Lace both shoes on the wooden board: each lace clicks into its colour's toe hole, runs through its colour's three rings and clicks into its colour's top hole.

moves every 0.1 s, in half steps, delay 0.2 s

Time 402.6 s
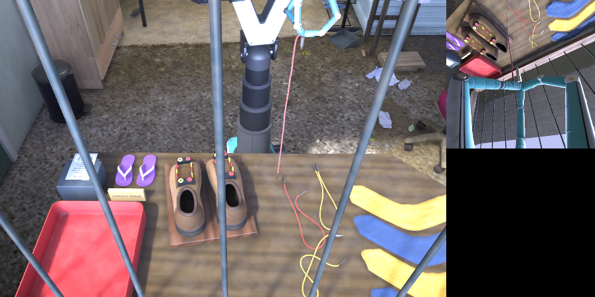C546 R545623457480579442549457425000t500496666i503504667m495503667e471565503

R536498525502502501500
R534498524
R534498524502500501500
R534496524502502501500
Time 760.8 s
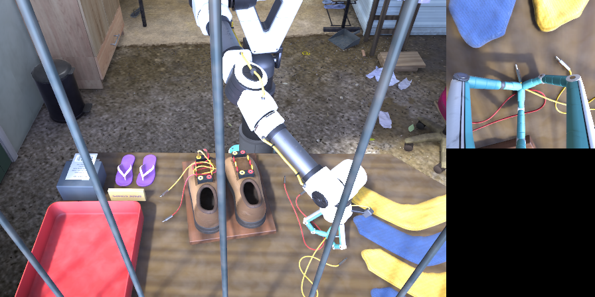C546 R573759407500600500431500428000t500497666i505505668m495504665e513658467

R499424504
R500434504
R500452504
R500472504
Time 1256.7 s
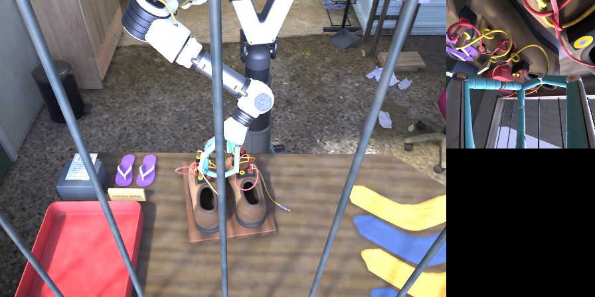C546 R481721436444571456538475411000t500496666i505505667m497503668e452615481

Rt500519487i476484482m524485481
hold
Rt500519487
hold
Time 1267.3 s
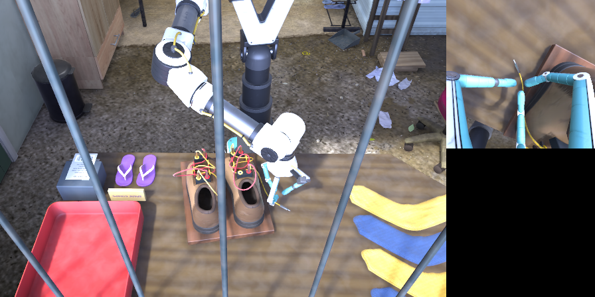C546 R539747437500600500400500495019t500484668i513508668m486508667e464646477

R501514503499500504500
R503530503499498508500
R505546504499498513500
R505554504499498513500
R505550504498498510500
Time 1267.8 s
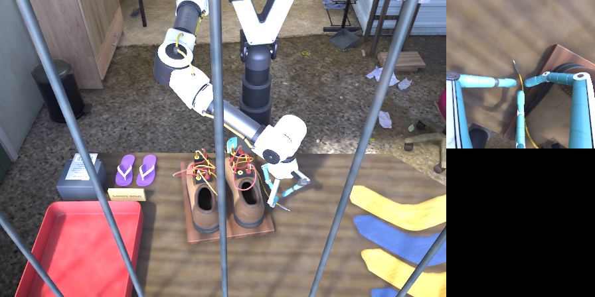C546 R539752437496600500400496495019t500484668i513508668m486508667e467648476

R503538503
R501530503499498504500
R499520504
R499510502
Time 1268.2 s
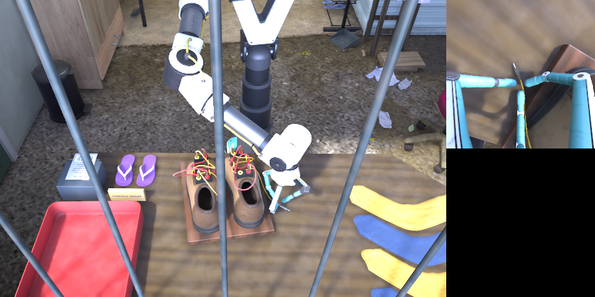C546 R539759437492600499401492494019t500484668i513508668m486508667e472652476

hold
hold
Rt500502501i498498500m502499500
Rt500504501i496497500m504498500
Rt500504501i496497500m504498500
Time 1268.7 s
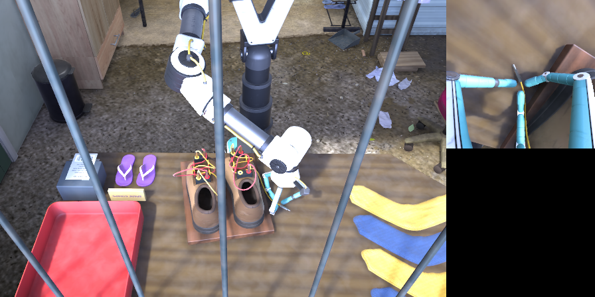C546 R539760437491600499401491493017t500485667i513508668m486508667e473653476

Rt500504501i495498500m504497500
Rt500504501i495498500m504497500
Rt500504501i495498500m504497500
Rt500504501i496497500m504498500
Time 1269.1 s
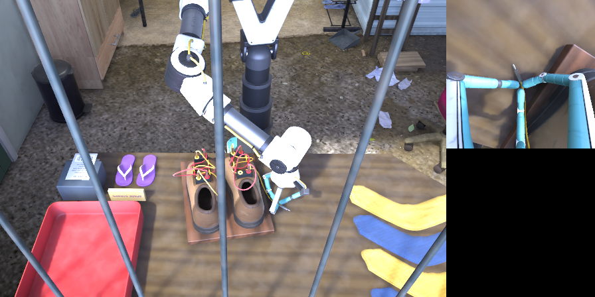C546 R539760437491600499401491493004t500492667i507504668m492505667e473653476

Rt500504501i495497500m505498500
Rt500505500m505498500
R499502502t500506499i498498498m505497499
Rt500504497i494496495m506497496
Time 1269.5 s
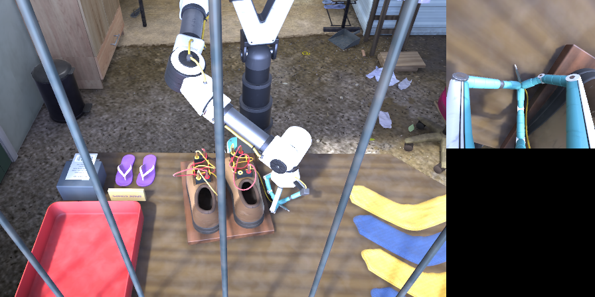C546 R539760437491600499401491493000t500495668i505504670m494504669e473653476

Rt500512491i484490488m515491489
Rt500518486i476486481m522486482
Rt500520485i474484479m525485480
hold
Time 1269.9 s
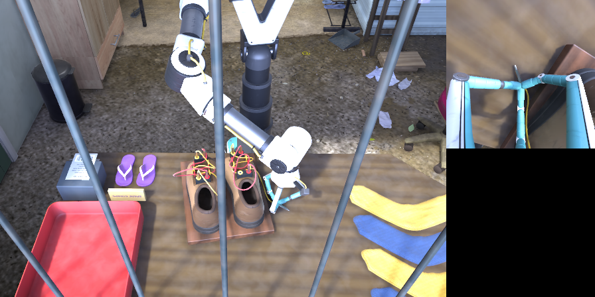C546 R539761437491600499401491493000t500496667i505504668m494504668e473653476

hold
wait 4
R501498503
R501486503
R501470503
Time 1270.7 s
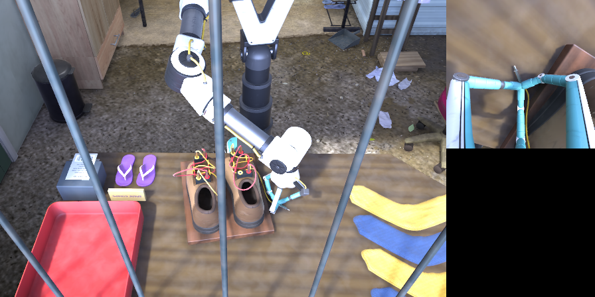C546 R539761437491600499401491493000t500496666i505504668m494504668e473653476

R501438503
R501410503
R501388503500502500500
R501378503499506497500
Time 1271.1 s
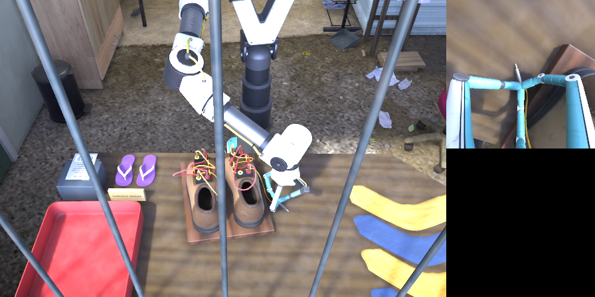C546 R539755437491600499401491493000t500496666i505504668m494504668e471648476

R500382504498518495500
R497392507495534490500
R494406510494554483500
R491416512492568477500
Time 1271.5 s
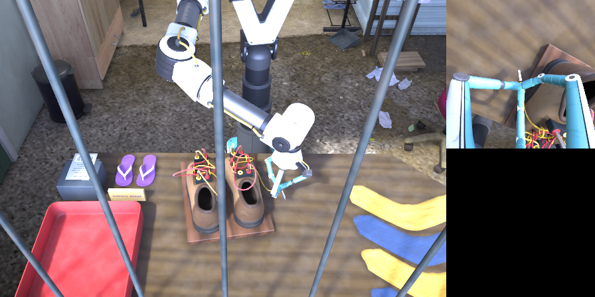C546 R539736437493600498400493499000t500496666i505504668m494504668e465638476

R489422513493578474500
R490426513496580473500e426474525
R489428513499582470500e425476529
R489430513502580468500i474485480
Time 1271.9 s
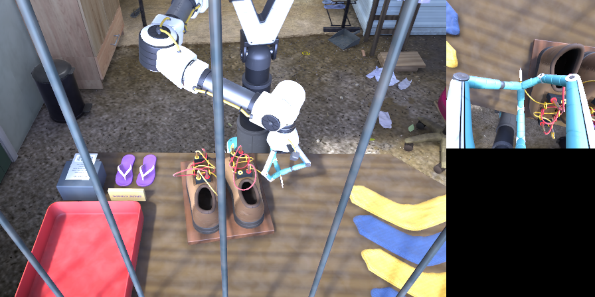C546 R538722439505600494407507537000t500496666i505504668m494504668e452633479

R482436514504580467500
R475442516509580467500
R464452516511580466500
R455462517514578465500
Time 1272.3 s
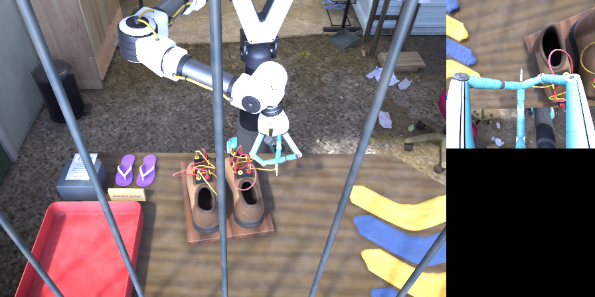C546 R536711440519598489437521575000t500496666i505504668m495504668e439630484

R447476516516578465500
R443486514518576464500
R444496512521574463500
R446504511524574460500
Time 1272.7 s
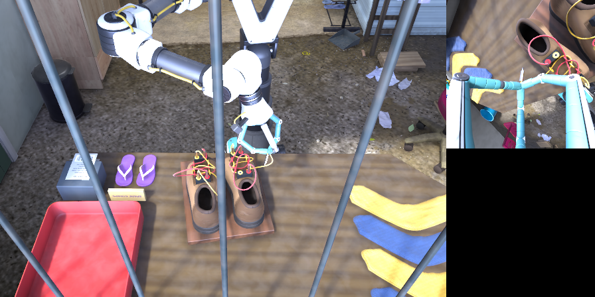C546 R529705442533593485481522596000t500496666i505503668m495504668e424633494

R452512507527572459500
R459518506529570460500e434524571
R468522500531568458500
R472526500534568457500
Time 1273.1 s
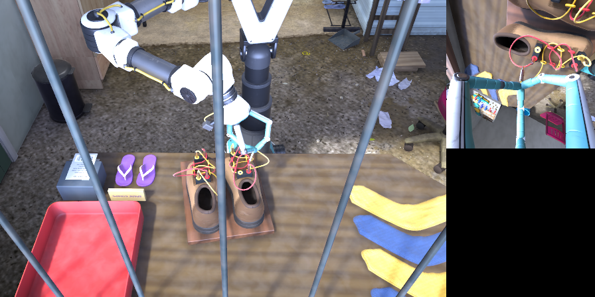C546 R521705443546587480527508596000t500496666i505503668m495504668e411637506

R475528497536566456500
R475530497536564456500
R478528496535556460500
R482524497531548465500
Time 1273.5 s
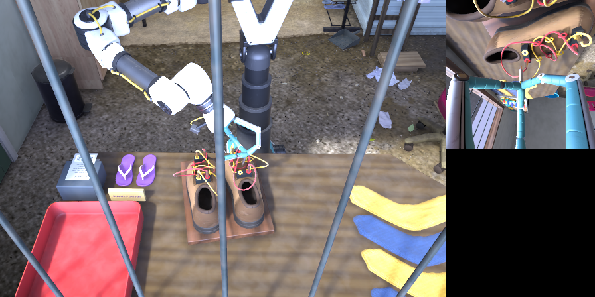C546 R516709442558578477560479577000t500496666i505503668m495504668e405642514

R487514499519530478500
R495506502511516489500
hold
hold
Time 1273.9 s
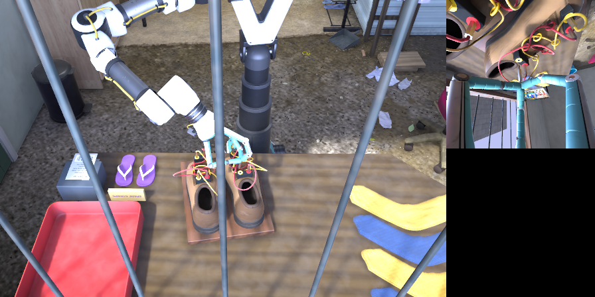C546 R514713441565571474571456555000t500496666i506503668m495504668e402644519

hold
R503498503
hold
hold
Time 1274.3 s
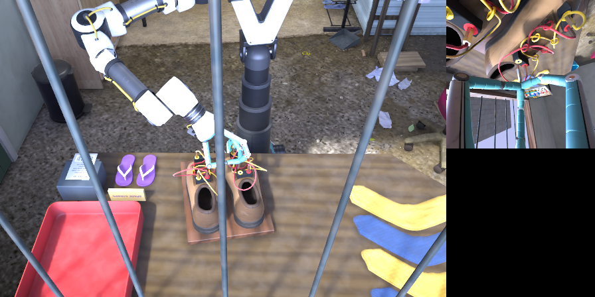C546 R513713441565571473571455554000t500496666i506503668m495504668e402644519

R506498502
hold
R506498502
hold
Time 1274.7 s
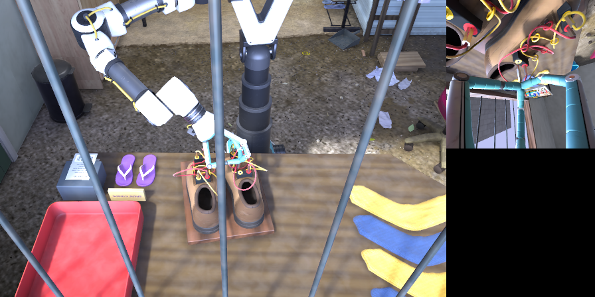C546 R514713441565571473571455554000t500496666i506503668m495504668e402644519

R503498503
hold
hold
R506502502
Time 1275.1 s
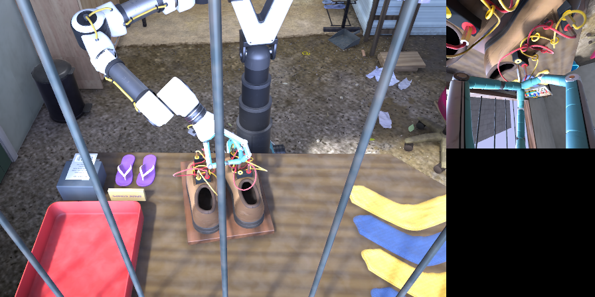C546 R514713441565571473571455554000t500496666i506503668m495504668e402644519

R510508502
R512512502
R510514502
R506514502
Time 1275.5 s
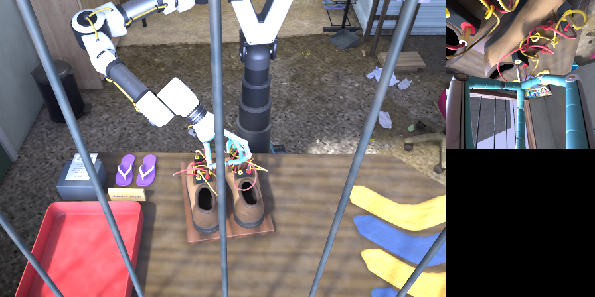C546 R515714441565571473571455554000t500496666i506503668m495504668e403645518

R503514503
R499512502
R499510504
hold
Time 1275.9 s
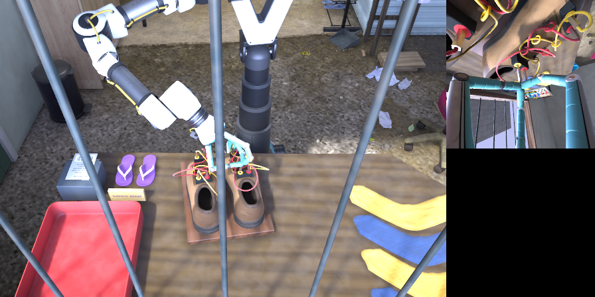C546 R515717441565571473571455554000t500496666i506503668m495504668e403646518

hold
hold
hold
R499504502
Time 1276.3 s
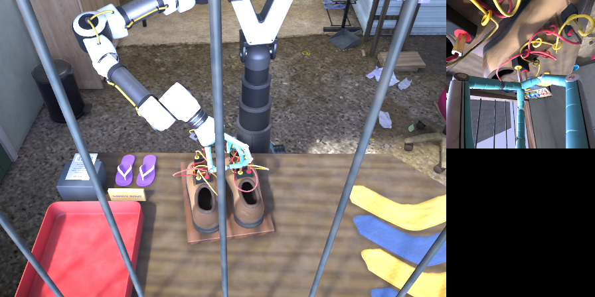C546 R515718441565571473571455554000t500496666i506503668m495504668e403646518

R497508503
R497514503
R499518504
R500520504m524485481
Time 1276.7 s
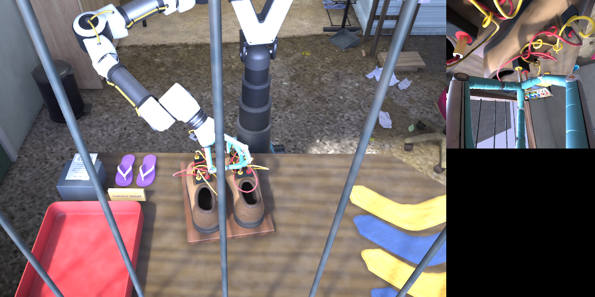C546 R514719441565571473571455554000t500496666i506503668m495504668e403647518

R503518503
hold
hold
Ri475484482
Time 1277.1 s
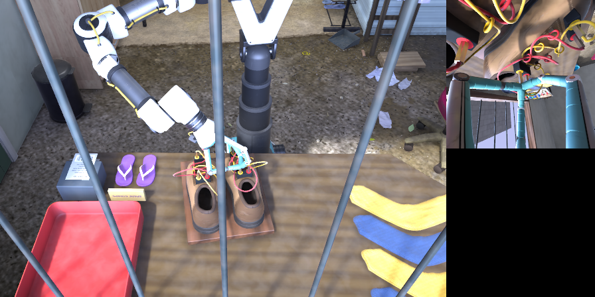C546 R514720441565571473571455554000t500498664i505504667m496504667e403647518

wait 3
R502508505
R502502505
R502496505
R502490505
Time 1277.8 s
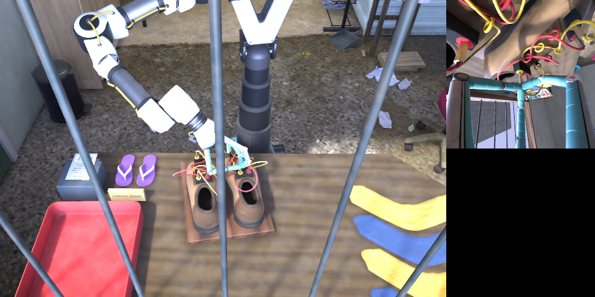C546 R514720441565571473571455554000t500498664i505504667m496504667e403647518

hold
hold
Rt500518488
hold
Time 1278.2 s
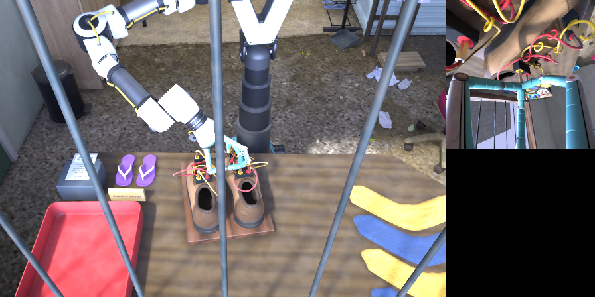C546 R514719441565571473571455554000t500497665i505504667m496503667e403647518

hold
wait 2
R503494503
hold
hold
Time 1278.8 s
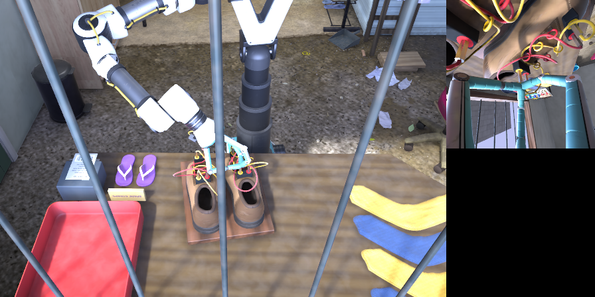C546 R514719441565571473571455554000t500497665i505504668m496503667e403647519

Ri475485481
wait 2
Rt500516489i477486483m520487484
Rt500505495i489493491m509494492
Rt500492501i503501498m495502499
Rt500488502i508505499m490505500
